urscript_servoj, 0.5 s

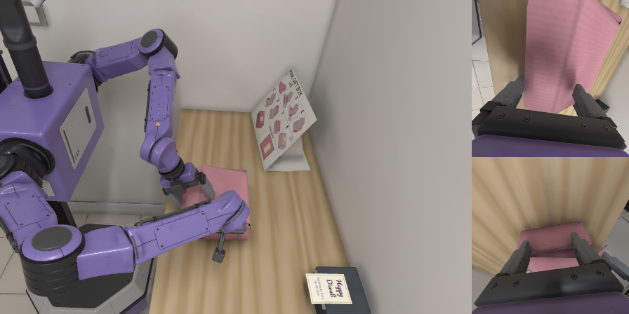R joints 110 51 63 90 -34 -80 -41, 549 -209 75, -1 39 -92, -100 -3 -1, 79. L joints 119 -5 67 94 -67 -80 32, 464 -114 88, 46 1 -89, 89 1 46, 94. Torso joints 630. Base. Camera 512 -731 840, 6 73 -68, 100 0 10
servoj([1.9266, 0.8845, 1.0920, 1.5679, -0.5900, -1.3898, -0.7076]) # right
rq_move(39) # right
servoj([2.0772, -0.0865, 1.1774, 1.6380, -1.1689, -1.3973, 0.5569]) # left
rq_move(0) # left
set_torso([0.630])
set_base([0.000, 0.000, 0.0000])

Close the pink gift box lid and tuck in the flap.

servoj([1.9151, 0.8727, 1.0834, 1.5687, -0.6080, -1.3749, -0.7049]) # right
rq_move(38) # right
servoj([2.0359, -0.0755, 1.2035, 1.4805, -1.1387, -1.4369, 0.4058]) # left
set_torso([0.629])
set_base([0.000, 0.000, -0.0005])
